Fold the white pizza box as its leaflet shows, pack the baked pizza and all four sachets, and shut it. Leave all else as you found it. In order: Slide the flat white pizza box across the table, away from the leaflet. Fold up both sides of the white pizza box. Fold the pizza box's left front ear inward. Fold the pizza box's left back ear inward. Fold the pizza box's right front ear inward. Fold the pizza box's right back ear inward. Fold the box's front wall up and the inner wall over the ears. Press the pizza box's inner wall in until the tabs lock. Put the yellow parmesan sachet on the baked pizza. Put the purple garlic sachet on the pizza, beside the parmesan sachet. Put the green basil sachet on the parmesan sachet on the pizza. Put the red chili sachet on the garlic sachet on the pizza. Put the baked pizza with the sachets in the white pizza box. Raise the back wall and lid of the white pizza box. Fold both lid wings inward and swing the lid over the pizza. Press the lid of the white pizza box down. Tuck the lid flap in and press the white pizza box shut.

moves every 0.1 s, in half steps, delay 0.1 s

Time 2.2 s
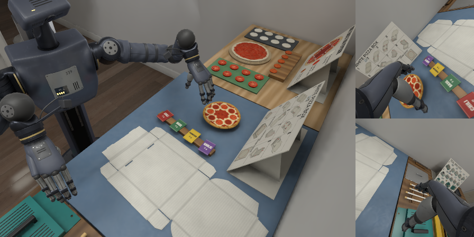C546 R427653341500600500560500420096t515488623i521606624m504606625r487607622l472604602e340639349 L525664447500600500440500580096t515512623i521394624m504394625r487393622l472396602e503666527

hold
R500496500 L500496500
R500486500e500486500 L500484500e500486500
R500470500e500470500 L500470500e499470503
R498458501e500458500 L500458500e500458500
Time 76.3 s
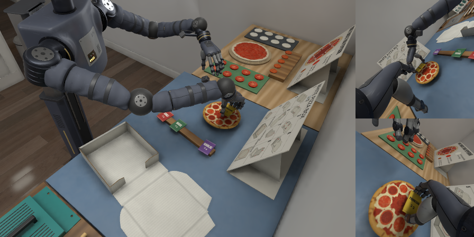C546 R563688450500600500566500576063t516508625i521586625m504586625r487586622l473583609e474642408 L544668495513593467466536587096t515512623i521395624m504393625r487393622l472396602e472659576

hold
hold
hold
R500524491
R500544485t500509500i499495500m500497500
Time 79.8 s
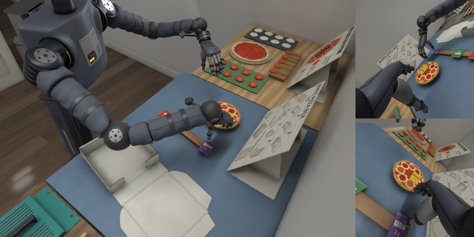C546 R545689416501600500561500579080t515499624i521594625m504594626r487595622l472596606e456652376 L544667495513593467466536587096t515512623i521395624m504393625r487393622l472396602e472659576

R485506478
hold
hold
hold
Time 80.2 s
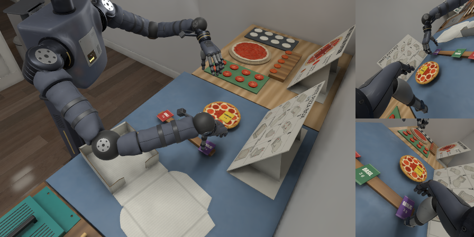C546 R539690408500600500560500580080t515499624i521594625m504594626r487595622l472596606e451653371 L544667495513593467466536587096t515512623i521395624m504393625r487393622l472396602e472659576

hold
R499500498
R501500497
hold
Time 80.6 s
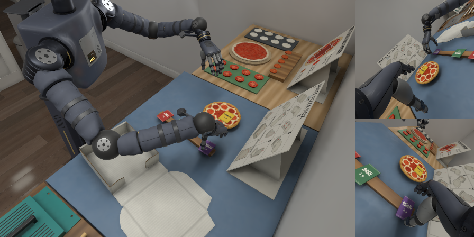C546 R539690408500600500560500580080t515499624i521594625m504594626r487595622l472596606e451653371 L544667495513593467466536587096t515512623i521395624m504393625r487393622l472396602e472659576

hold
hold
R491522495
R485544492
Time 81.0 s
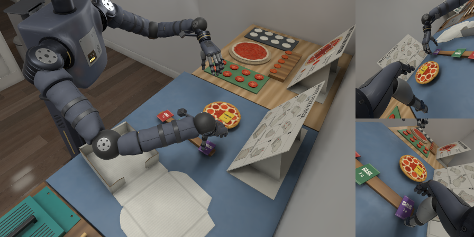C546 R539690407500600500560500580080t515499624i521594625m504594626r487595622l472596606e451653371 L544667495513593467466536587096t515512623i521395624m504393625r487393622l472396602e472659576

R490546492
R496530495
R500516500
hold
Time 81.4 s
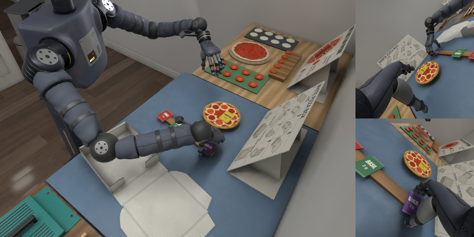C546 R537699406500600500560500580080t515499624i521594625m504594626r487595622l472596606e448657371 L544667495513593467466536587096t515512623i521395624m504393625r487393622l472396602e472659576

hold
Rt500504500i500496500m500496500r500497500l501491503
Rt500508500i500494500m500494500r500494500l501492503
Rt500505500i500498500m500499499r500494500l500497502
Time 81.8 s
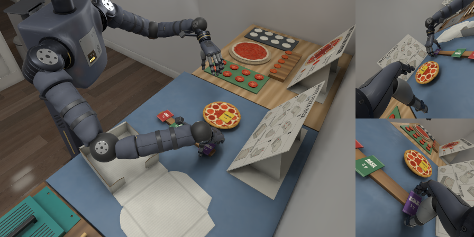C546 R537699406500600500560500580078t515500624i521593625m504593626r487594622l472593607e449657371 L544667495513593467466536587096t515512623i521395624m504393625r487393622l472396602e472659576

Ri500498500m500498500r500498500l500497500
Rt500504500i500495500m500495500r500496500
Ri500495500m500495500r500496500l500498500
Rt500501500i500501500m500499500r500496500
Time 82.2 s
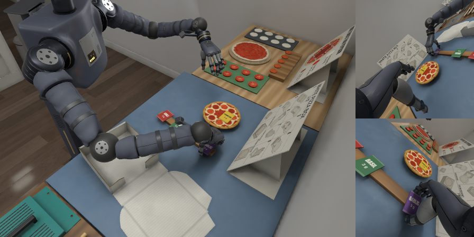C546 R538699406500600500560500580068t515506625i521588625m504589625r487589622l473586609e449657371 L544667495513593467466536587096t515512623i521395624m504393625r487393622l472396602e472659576

Rt500504500i500499500r500496500l500499500
Rt500509500i500496500m500499500r500499500
Rt500512500i500494500m500498500r501499500
Rr501498500
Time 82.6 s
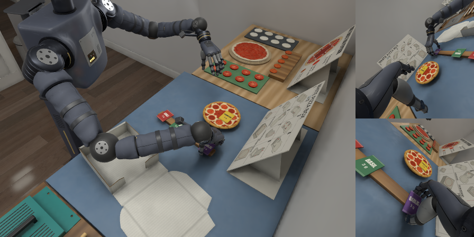C546 R538699406500600500560500580065t515507624i521587625m504587625r487586622l473585609e449657371 L544667495513593467466536587096t515512623i521395624m504393625r487393622l472396602e472659576

Rt500512500i500493500m500496500l500498500
Rr500498500
Rt500511499
hold
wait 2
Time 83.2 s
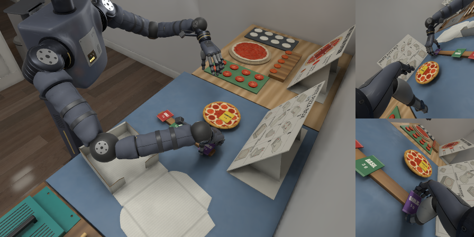C546 R537699406500600500560500580064t515508624i521587625m504587626r487586622l473583609e449657371 L544667495513593467466536587096t515512623i521395624m504393625r487393622l472396602e472659576

hold
R501500502
hold
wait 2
R498466501e501482488
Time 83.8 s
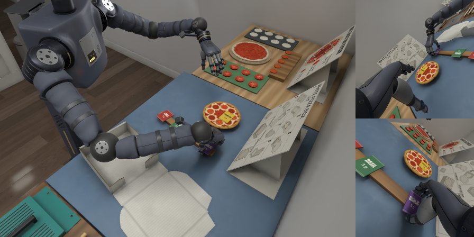C546 R538699406500600500560500580064t515508624i521587625m504587626r487586622l473583609e449657371 L544667495513593467466536587096t515512623i521395624m504393625r487393622l472396602e472659576

R501436506499500498500
R510438535
R518458573500502500500
R528478604500504500500
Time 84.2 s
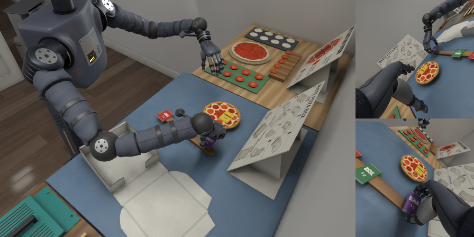C546 R538689409501600500560500580064t515508624i521587625m504587626r487586622l473583609e451653370 L544667495513593467466536587096t515512623i521395624m504393625r487393622l472396602e472659576

R535494618500504500500
R536502625500504500500
R536502625502506499500
R536502625502506499500
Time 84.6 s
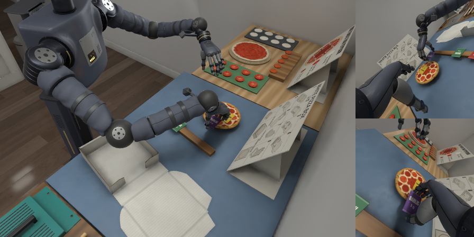C546 R546687434500600500562500578064t515508624i521587625m504587626r487586622l473583609e461652384 L544668495513593467465536587096t515512623i521395624m504393625r487393622l472396602e472659576

R534502616499504498500
R520502572
R506500523499502498500
hold
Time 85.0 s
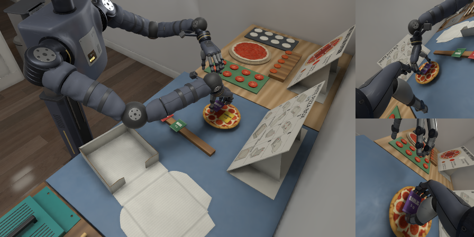C546 R552687457500600499564500576064t516508624i521587625m504587626r487586622l473583609e469650401 L544668495513593467465536587096t515512623i521395624m504393625r487393622l472396602e472659576

R497500495502500499500
R498504496
R501526497
R500546496501500502500t500508500i500495500m500497500
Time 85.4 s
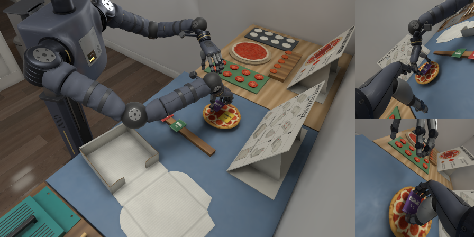C546 R552688457501600500565500576064t516508624i521587625m504587626r487586622l473583609e469650401 L544667495513593467466536587096t515512623i521395624m504393625r487393622l472396602e472659576

R500534496t500503500i500498500m500499500r500499500
Rt500499500i500501500m500501500r500501500l500501500
Rt500498500i500502500m500502500r500503500l500503500
Rt500497500i500504500m500504500r500504500l500503500
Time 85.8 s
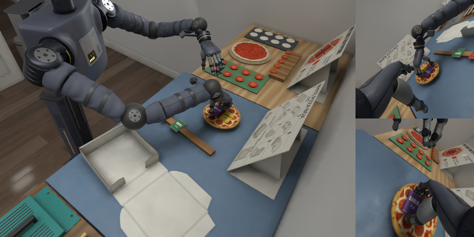C546 R552694456500600500565500576065t515507624i521587625m504587626r487586622l473583609e468653402 L544668495513593467465536587096t515512623i521395624m504393625r487393622l472396602e472659576

Rt500496500i500504500m500505500r500505500l501502500
Rt500496500m500503500l500508498
hold
Rl499505499
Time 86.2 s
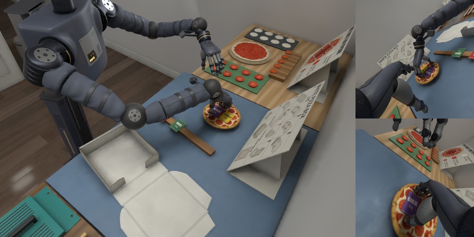C546 R552694456500600500565500576074t515503624i521592625m504592626r487592622l473588609e468653402 L544668495513593467466536587096t515512623i521395624m504393625r487393622l472396602e472659576

hold
hold
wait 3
R498468501500502500500t500498500i500503500m500502500r500503500l500502499e503484488
R488440499
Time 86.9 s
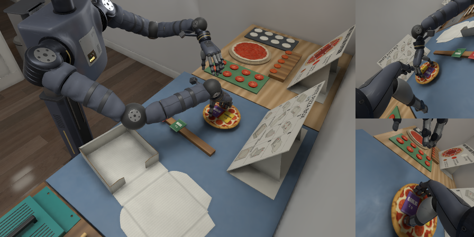C546 R552694456500600500565500576075t515501624i521592625m504592626r487592622l472593608e468653402 L544667495513593467466536587096t515512623i521395624m504393625r487393622l472396602e472659576

R457452483499502498500
R423482467500504500500l501500500
R403504457501506502500
R398512455
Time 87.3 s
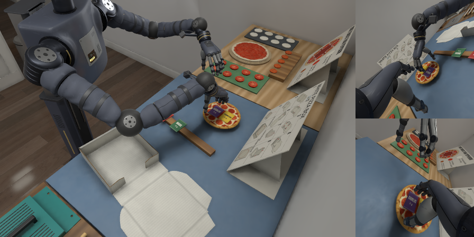C546 R543685453501600500567499575080t515499624i521595625m504594626r487595622l472595607e464653391 L544668495513593466466536587096t515512623i521395624m504393625r487393622l472396602e472659576

R398516457501504502500
R398518457501506502500
R397518458l499500500
R405514461498504501500
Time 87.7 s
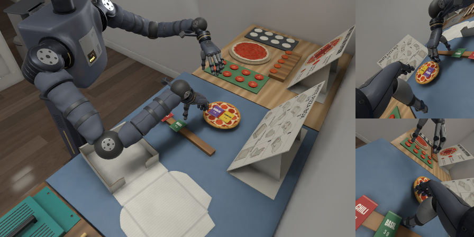C546 R521688443501600501570499572080t515499624i521595625m504594626r487595622l473595607e448661374 L544668495513593467466536587096t515512623i521395624m504393625r487393622l472396602e472659576

R442510474
R481504491
Rl501500500
R501502502501500502500
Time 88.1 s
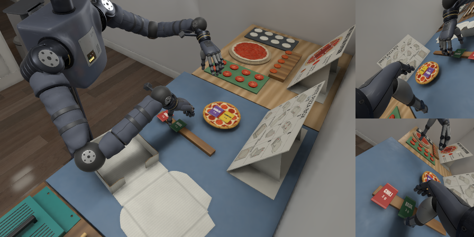C546 R508690438501600500571499570080t515499624i521595625m504594626r487595622l472595607e437663365 L543667495513593467466536587096t515512623i521395624m504393625r487393622l472396602e472659576

hold
R498504496
R498522492500498500500
R497544488501494502500
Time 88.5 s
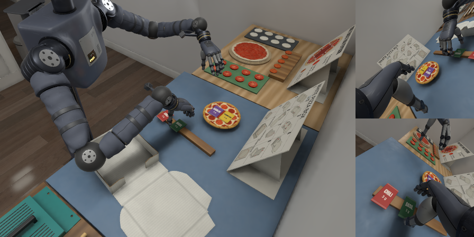C546 R508691438500600500571499570080t515499624i521595625m504594626r487595622l473595607e437663365 L544667495513593467466536587096t515512623i521395624m504393625r487393622l472396602e472659576

R496544491
R498532496
R499516498
R498504501
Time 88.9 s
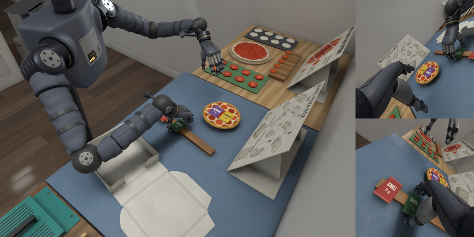C546 R507699436500600501569500572080t515499624i521595625m504594626r487595622l473595607e434665365 L544667495513593467466536587096t515512623i521395624m504393625r487393622l472396602e472659576

hold
Rt500505500i500496500m500496500r500497500l500492502
Ri500489500m500490500r500489500
Rt500505500i500495500m500495500
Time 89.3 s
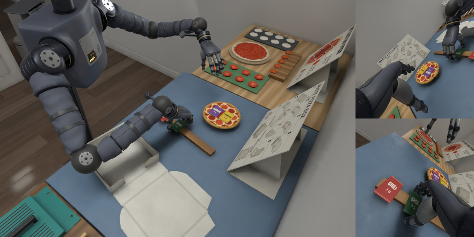C546 R507699436500600501569500572075t515502624i521592625m504592626r487593622l473590608e434665365 L544667495513593467466536587096t515512623i521395624m504393625r487393622l472396602e472659576

Rt500505500i500495500m500495500r500496499
Rt500505500i500497500r500498499
Rt500502500i500499500m500499500r500496500l500497500
Rt500506500i500498500m500499499
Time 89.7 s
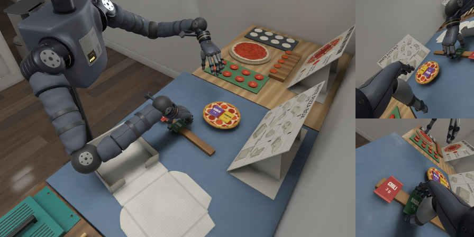C546 R507699436500600501569500572065t516505624i521586625m504586626r487585621l473587609e434665365 L544667495513593467466536587096t515512623i521395624m504393625r487393622l472396602e472659576

Rt500511500i500496500m500498499r500499500
Rt500513500i500495500
Rt499513500i500493500m500496500r501499500l500499500
Rm500495500l500498500
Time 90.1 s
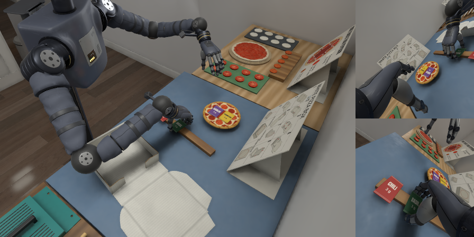C546 R507699436500600501569500572064t516507624i521586625m504586625r487585622l473584609e434665365 L544667495513593467466536587096t515512623i521395624m504393625r487393622l472396602e472659576

hold
Rr500498500
R500496500t500512500
R500472500
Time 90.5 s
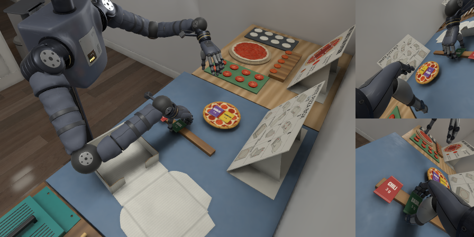C546 R507699436500600501569500572063t515507624i521586625m504585625r488585622l473582609e434665365 L544667495513593467466536587096t515512623i521395624m504393625r487393622l472396602e472659576

R505446502
R525440506497500499500
R549448510497498499500
R580470516
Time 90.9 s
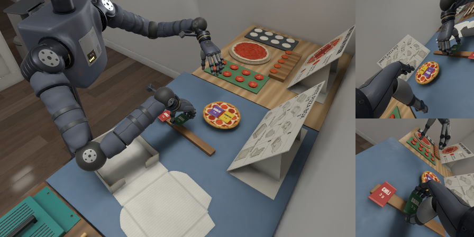C546 R511689437500600500569500572063t515507625i521585626m504585625r487585622l473582609e438662366 L544667495513593467466536587096t515512623i521395624m504393625r487393622l472396602e472659576

R604492520500498500500
R612502523500496500500
R612502523
R612500523499498498500
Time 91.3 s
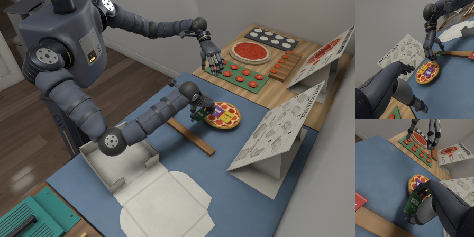C546 R533687441499600500567501574063t515507625i521585626m504585625r487585622l473582609e453658377 L544668495513593467465536587096t515512623i521395624m504393625r487393622l472396602e472659576

R610500524499498498500
R597500519501498497500
R583500517501498497500
R570502514499498498500
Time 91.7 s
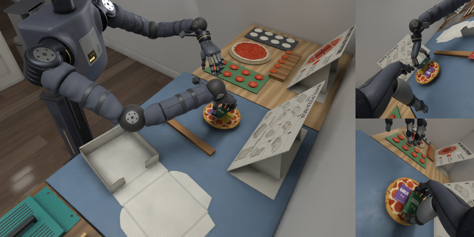C546 R556687446499600500566501575063t515507625i521585626m504585625r487585622l473582609e468649395 L544668495513593467465536587096t515512623i521395624m504393625r487393622l472396602e472659576

R544502508
hold
hold
R500500496t501513500m500496500
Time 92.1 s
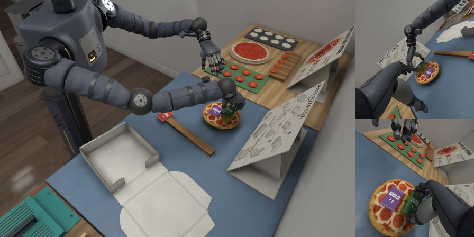C546 R563687448499600500565501576063t515507625i521585626m504585625r487585622l473582609e474641407 L544668495513593467466536587096t515512623i521395624m504393625r487393622l472396602e472659576

hold
R501502502
R501522502
R500544500501500497500t500510500i499495500m500497500
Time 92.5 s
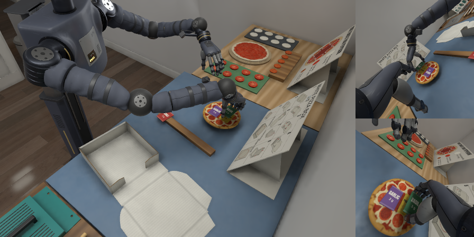C546 R564687447500600500565500576063t516507625i521585626m504585626r487585622l473582609e474641407 L544667495513593467466536587096t515512623i521395624m504393625r487393622l472396602e472659576

R501536497t500504500i500498500m500499500r500499500
Rt500499500i500501500m500501500r500501500l500501500
R501500502500500500500t500498500i500502500m500502500r500502500l500502500
R499498503t500497500i500503500m500503500r500504500l500504500
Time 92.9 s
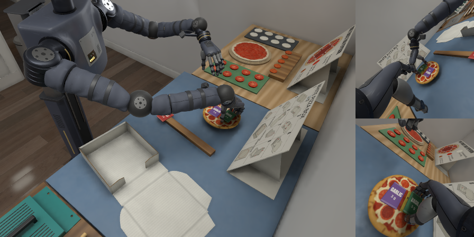C546 R564693447501600500565499576066t516505625i521587625m504586626r487585622l473583609e473644408 L544668495513593467466536587096t515512623i521395624m504393625r487393622l472396602e472659576

Rt500497500i500504500m500504500r500504500
Rm500505500r500505500l500506500
Ri500502500r500504500l500508499
Rt499499500i500501500
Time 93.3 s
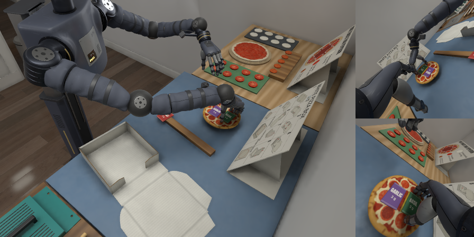C546 R564693447501600500565500576073t516502625i521591626m504591626r487591622l473590609e473644408 L544667495513593467466536587096t515512623i521395624m504393625r487393622l472396602e472659576

hold
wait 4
R494462501t500498500i500503500m500502500r500503500l499503499
R483432501e499488459
R456450501499502503500e480510439
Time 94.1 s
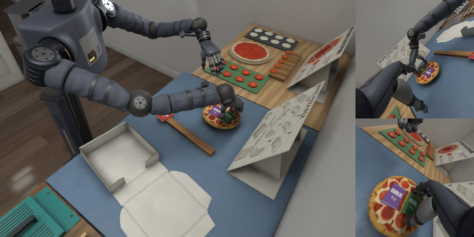C546 R563690447501600500565500576076t515501625i521592626m504593626r487593622l473593608e473643407 L544668495513593467465536587096t515512623i521395624m504393625r487393622l472396602e472659576

R427486503499504503500
R411504504501504502500
R397510506501504502500
R381512509501506502500
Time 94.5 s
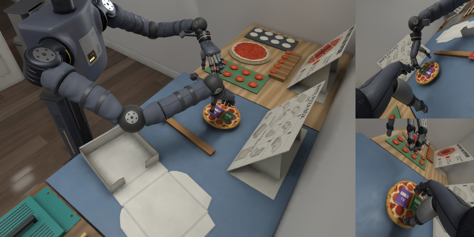C546 R550684448500600500567500574080t515499625i521594626m504594626r487595622l472595607e466650392 L544667495513593467466536587096t515512623i521395624m504393625r487393622l472396602e472659576

R372514509501506502500
R372514509501506502500
R372514509501506502500
R372514509501506502500
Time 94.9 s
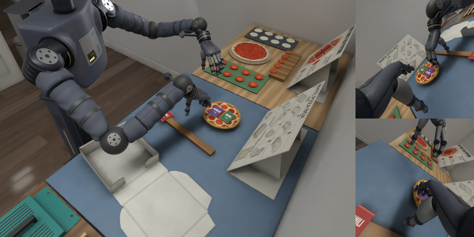C546 R523687450501600500570500571080t515499625i521594626m504594626r487595622l472595607e452660378 L544667495513593467466536587096t515512623i521395624m504393625r487393622l472396602e472659576

R372514509501508502500
R383514508499506503500
R427508505e470508483
R477502502e494498492
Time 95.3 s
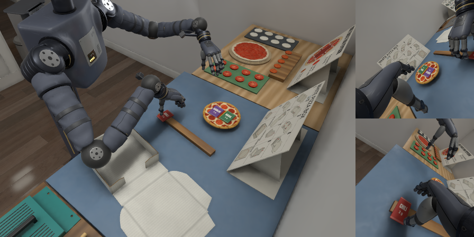C546 R495689452501600500574500567080t515499625i521594626m504594626r487595622l472595607e438666370 L544667495513593467466536587096t515512623i521395624m504393625r487393622l472396602e472659576

hold
hold
R500500500500502500500
hold
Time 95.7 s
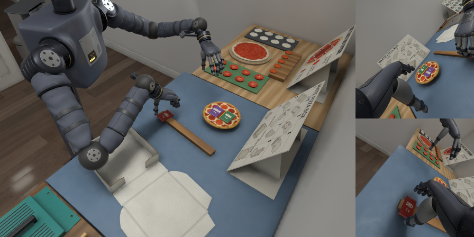C546 R492690452500600500574500567080t515499625i521594626m504594626r487595622l472595607e438666369 L544668495513593467465536587096t515512623i521395624m504393625r487393622l472396602e472659576

R500514496
R502538490500502500500
R501548488
R499540494
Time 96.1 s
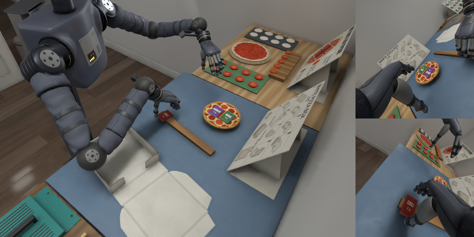C546 R492694451500600500575500566080t515499625i521594626m504594626r487595622l472595607e436667368 L544667495513593467466536587096t515512623i521395624m504393625r487393622l472396602e472659576

R499524498
R500510500
hold
hold
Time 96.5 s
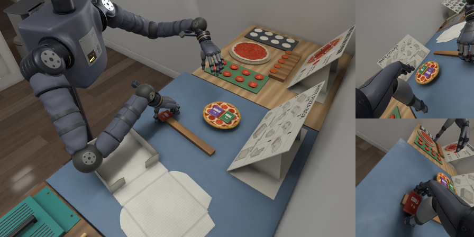C546 R492699450500600500575500566080t515499625i521594626m504594626r487595622l472595607e433669368 L544667495513593467466536587096t515512623i521395624m504393625r487393622l472396602e472659576

Rt500507500i500492500m500492500r500492500l500496502
Rt500501500i499500500m500500499r500494500
Rt500505500i500498500m500499499r500495500l501495502
Ri500496500m500495500r500496500l501495501
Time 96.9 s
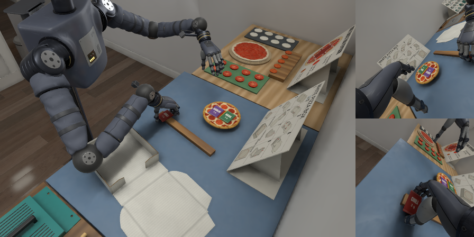C546 R493699450500600500575500566073t515503625i521591626m504591625r487589622l472592608e433669368 L544667495513593467466536587096t515512623i521395624m504393625r487393622l472396602e472659576

Ri500496499m500495500r500496500l500495501
Rt500503499i500496499m500495500
Rt500498500i500501500m500499500r500498500
Rt500503500i500498501r500496500l500498500
